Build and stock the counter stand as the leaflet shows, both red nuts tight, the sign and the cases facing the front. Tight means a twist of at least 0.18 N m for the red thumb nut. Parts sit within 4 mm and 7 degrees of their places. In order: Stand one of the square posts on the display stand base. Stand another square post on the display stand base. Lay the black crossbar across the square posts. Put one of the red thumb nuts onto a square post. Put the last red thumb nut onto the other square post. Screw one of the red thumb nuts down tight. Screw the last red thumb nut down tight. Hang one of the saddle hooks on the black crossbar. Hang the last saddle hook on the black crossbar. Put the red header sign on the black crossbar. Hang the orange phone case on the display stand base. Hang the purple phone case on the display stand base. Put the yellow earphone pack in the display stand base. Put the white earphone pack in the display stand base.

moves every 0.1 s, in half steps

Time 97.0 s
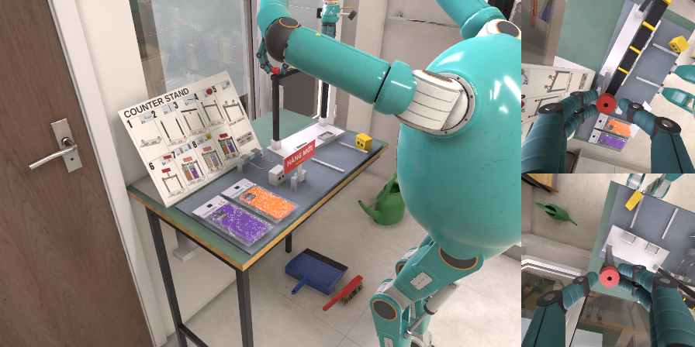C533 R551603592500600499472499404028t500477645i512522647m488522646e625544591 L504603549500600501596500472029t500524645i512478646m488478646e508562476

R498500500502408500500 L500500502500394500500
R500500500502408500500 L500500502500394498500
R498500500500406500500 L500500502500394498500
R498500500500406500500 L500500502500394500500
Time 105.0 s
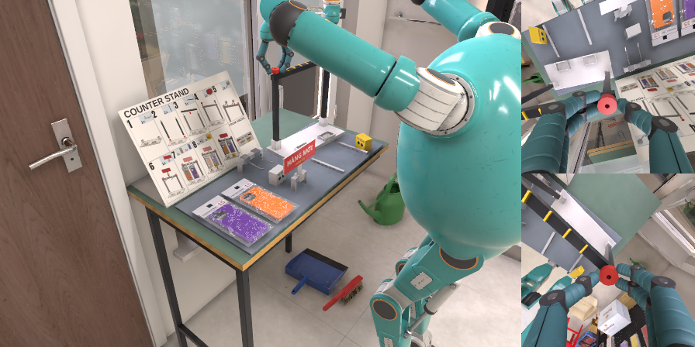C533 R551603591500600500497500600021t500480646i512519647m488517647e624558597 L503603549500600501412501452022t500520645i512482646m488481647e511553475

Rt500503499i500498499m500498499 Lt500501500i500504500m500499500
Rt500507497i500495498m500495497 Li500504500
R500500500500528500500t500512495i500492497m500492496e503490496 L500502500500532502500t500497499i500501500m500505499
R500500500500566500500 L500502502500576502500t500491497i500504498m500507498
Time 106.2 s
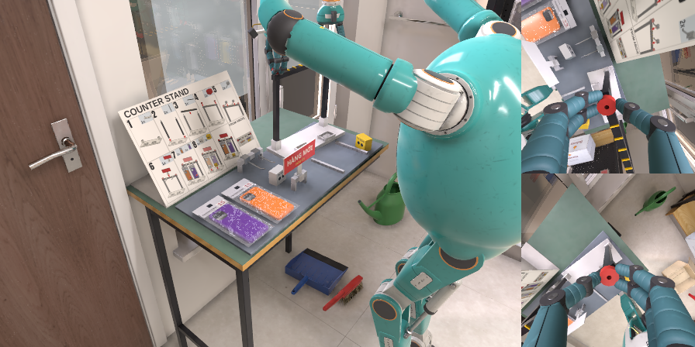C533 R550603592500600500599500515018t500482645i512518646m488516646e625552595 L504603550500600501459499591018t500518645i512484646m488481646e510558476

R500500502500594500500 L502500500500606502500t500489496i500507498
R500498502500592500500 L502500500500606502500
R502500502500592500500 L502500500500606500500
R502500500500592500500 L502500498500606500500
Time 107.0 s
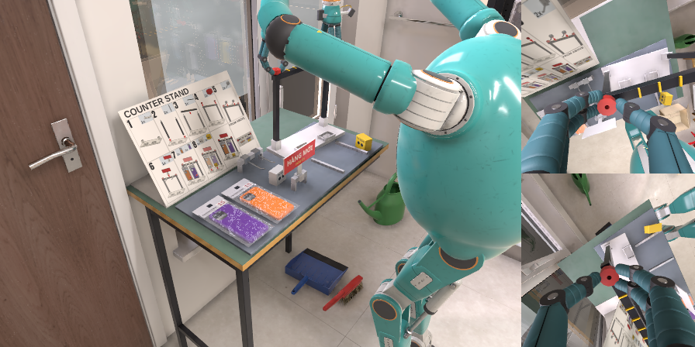C533 R550604592500600500531500405018t500482645i512518646m488516646e625548593 L504603549499600501592500539018t500518645i512485646m488482646e509561476

R502500502500592500500 L499500496500606500500t500491497i500505498m500507498
R504500503500594500500 L498500498500608502500t500489496m500508498
R504500501500594500500e503480490 L498500498500606502500t500488495i500506498
R504500501500594500500t500509497m500492498 L498500498500606502500t500489496i500505498
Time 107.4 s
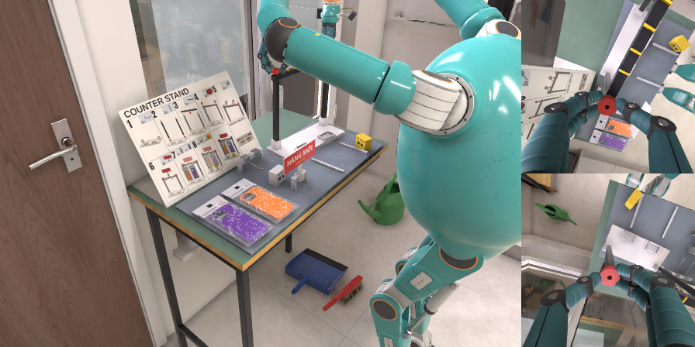C533 R551603592500600500455500411018t500483644i512518646m488516646e626545592 L505603549500600501588501453018t500518645i512485646m488482646e508562476

R504500501500592498500t500504499i500496499m500496499 L497500495500606502500t500495499i500502499m500503499
R502500500500592498500t500499500i500500499m500500499 L496500497500604500500t500501500i500499500m500500499
R502500500500566500500t500498500i500501500m500501500 L496500497500574500500t500502500i500499500m500498500
R502500500500528500500t500497500i500502500m500503500 L498500498500532500500t500504500i500498500m500497500
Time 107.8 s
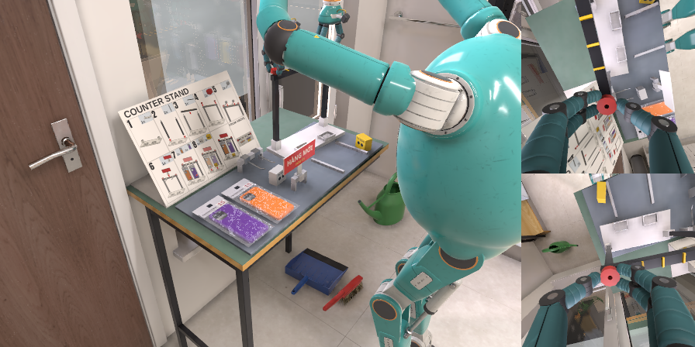C533 R551603592500600500415500448021t500481645i512520646m488519646e626542590 L504603549500600501544501410022t500520645i512482646m488480646e508564476

Rt500497500i500502500 Li500498500
Rt500498500
hold
R500500500500476500500 L500500502500472500500
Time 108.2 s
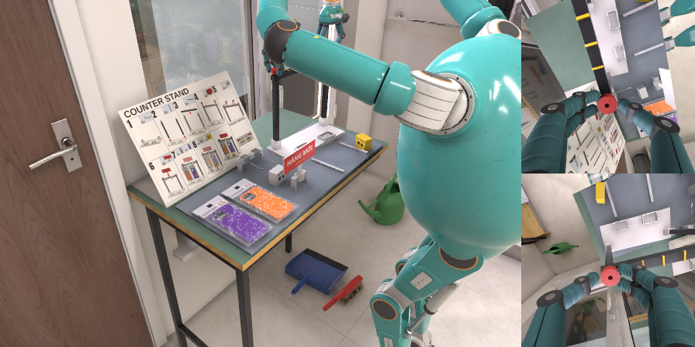C533 R551603592500600500416500446025t500479645i512522646m488520646e626542590 L504603548500600501545501411026t500523645i512481646m488478647e508564476

R500500502500438500500 L500500502500430500500
R500500502500414500500i500499500 L502500502500402500500i500498500
R498500502500408500500 L502498502500396500500t500501500i500497500
R498500502500408500500 L500498500500394498500
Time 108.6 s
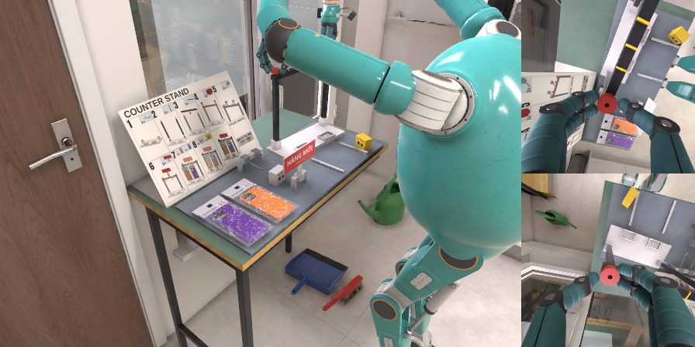C533 R551603592500600500455500411025t500479645i512521646m488520646e626545592 L504603549499600501588501453027t500523645i512480646m488478647e508563476

R500500500500408500500t500499500i500501500m500501500 L500500500500394498500
R498500500500406500500i500501500m500502500e499508504 L500500502500394500500
R498500500500406500500 L500500502500394500500e504486501
R498500500500408500500t500499500 L500500502500394498500
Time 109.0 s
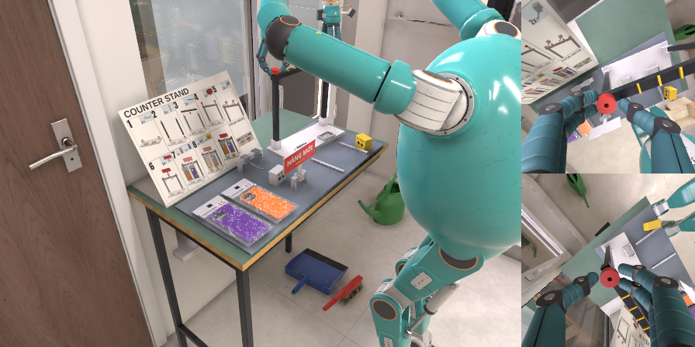C533 R550603592500600500532500405027t500478645i512522646m488522647e625547593 L504603549499600501592500540028t500523645i512478646m488478647e508561476

R498500500500408502500 L500498502500394498500
R500502500500406500500t500499501 L500502500500394498500
R500500500502406500500 L498500502500394500500
R498500498502408500500 L498498500500394500500
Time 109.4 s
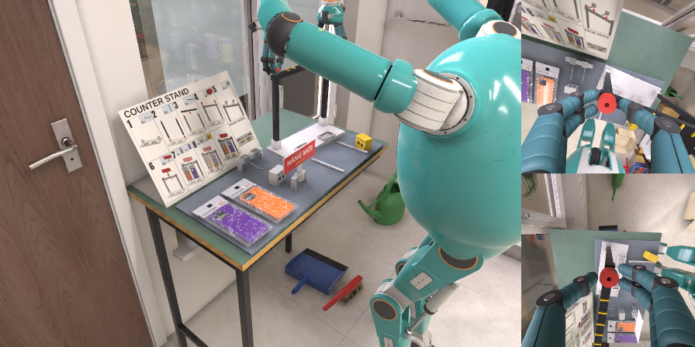C533 R550603592500600500585500448028t500477646i512522646m488522647e625550594 L504603549499600501536500593028t500523645i512478646m488478647e509559476

R500500498500408500500 L498500500500394498500
R500500498500408500500 L498500500500394498500
R500500500500406500500e500504502 L498500500498392498500
R500500498500406500500 L498500500498394500500
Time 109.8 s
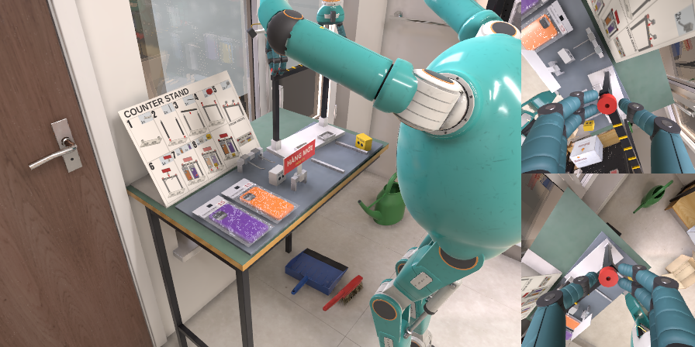C533 R550604592500600500599500515028t500477646i512522646m488522647e625552595 L503603549500600500458500591028t500523645i512478646m488478647e509558476

R500500498500408500500 L498500500500394500500
R500500498500408500500 L500500498500394500500
R500500500500406500500 L500500498500394498500
R500500500500406500500 L498500498500394498500
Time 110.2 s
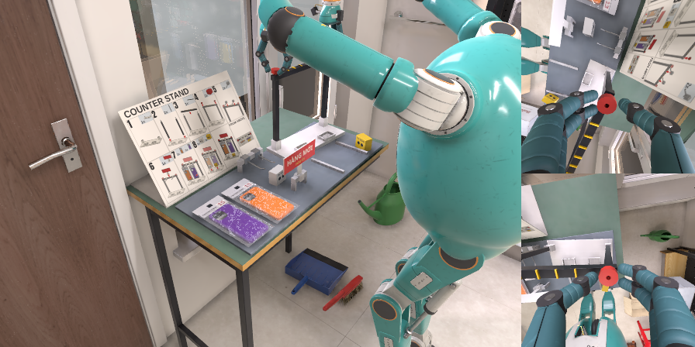C533 R550603592500600500566500575028t500477646i512522646m488522647e625555596 L503603549500600501406500533028t500523645i512478646m488478647e510557475

R502500500500408500500t500501500m500499500 L498500498500394500500t500499500m500501500
R502500498500408500500t500506500i500496501m500495500 L500500498500394500500t500495500i500504500m500505500e505484497
R502500498500408500500 L500500498500394498500
R502500500500430500500t500506500i500496500m500495500 L500498498500422498500t500495500m500505500
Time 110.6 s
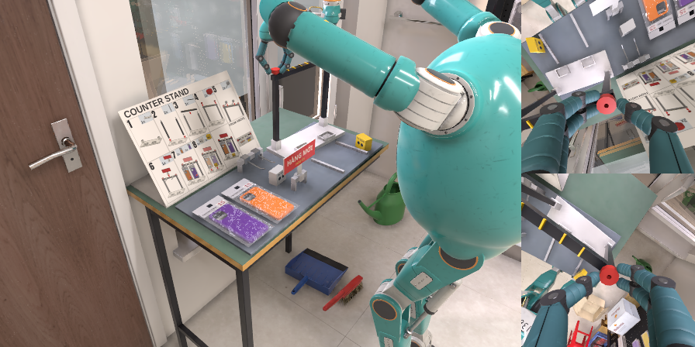C533 R551603591500600500505500600021t500481646i512520647m488518647e624557597 L503603549500600501409500459022t500520645i512481646m488480647e511554474

R500500500500468500500t500501500i500499500m500495500 L498500500500464500500t500495500i500504500m500501500
Rt500504499i500497499m500498500 Lt500501500i500501501
Rt500508497i500494498m500496498 Lt500496498i500502499m500505498
R500502500500526500500t500512495i500491497m500494497e502490498 L500502500500530500500t500492497i500505498m500509497
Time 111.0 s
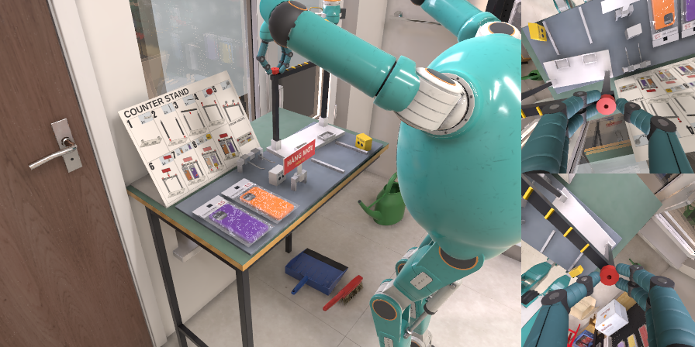C533 R551603591500600500499500600019t500482646i512518647m488517647e624558597 L503603549500600501412500453020t500519645i512482647m488480647e511553474

R500500502500562500500t500510496i500493498m500495498 L500502500500572500500t500493498i500504499m500507498
R500500502500586500500i500493498m500494498 L500500500500598500500t500493498i500504499m500508498
R498500502500592500500t500509497 L500500502500604502500t500492497i500505498m500509497
R498500502500592500500 L500500502500606502500
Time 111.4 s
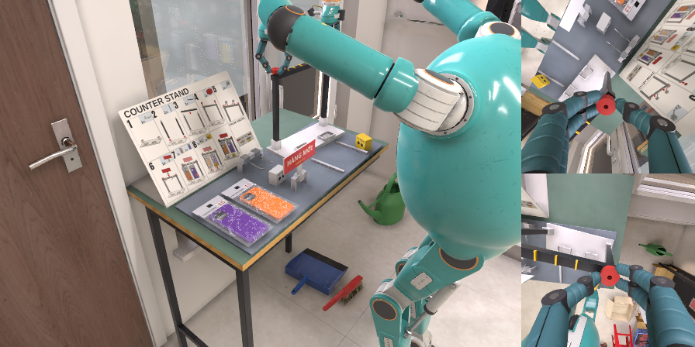C533 R550604591500600500558500582018t500483645i512518646m488517646e624556596 L503603549500600501403500522019t500518645i512483646m488481647e510556475

R500500502500592500500t500510497i500492498 L500500502500606502500t500493497
R500500500500594500500m500493498 L502500502500606502500
R500500500500594500500t500510496e503486494 L502500502500606502500t500492497i500504499
R500500502500594500500t500511496 L502500502500606500500t500493497i500503499m500508498
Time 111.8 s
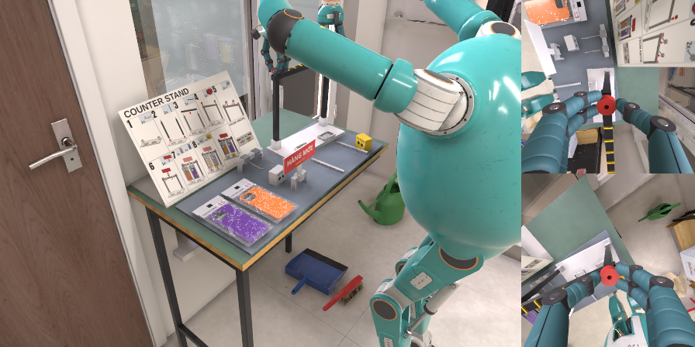C533 R550603592500600500597500525018t500483646i512518647m488517646e625554596 L503603549500600500448499586019t500518645i512483646m488481646e509558475

R500500502500594500500 L502500500500606500500t500491497i500504499
R500500502500592500500 L502500500500606502500t500493497i500503499
R502500502500592500500i500491497 L502500498500606502500
R502500502500592500500t500512495m500492497e503484494 L502500498500606500500
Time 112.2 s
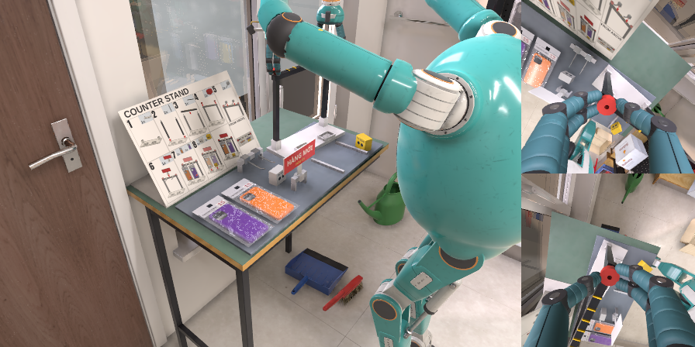C533 R550604592500600500590500457018t500483646i512518647m488517646e625552595 L504603549500600500525500597019t500519645i512483646m488482647e509560476

R502500502500592500500 L500500498500606500500m500507498e498500498
R502500502500594500500 L500500498500606502500t500491497
R502500502500594500500t500512495 L500500498502606502500t500490497i500504499m500508498
R504500503500594500500 L500500498500606500500t500488496m500508497
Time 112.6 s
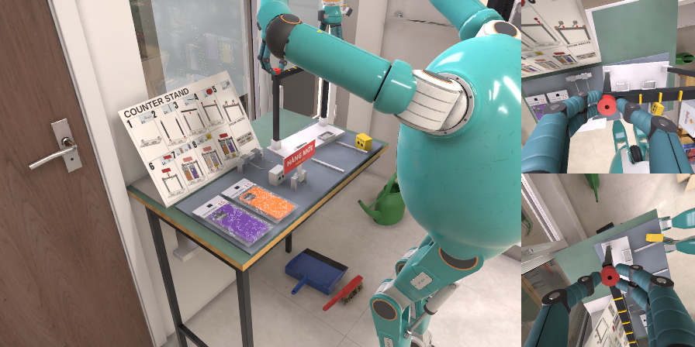C533 R550604592500600500541500409017t500483645i512518647m488517646e625548593 L504603549500600501587500550019t500519645i512484645m488482647e509560476

R504500501500592500500 L499500496500606500500i500505499m500509497
R504500503500592500500 L499500496500606502500
R504500503500594500500 L497500495500606502500
R504500503500594500500e501480490 L496500497500606500500
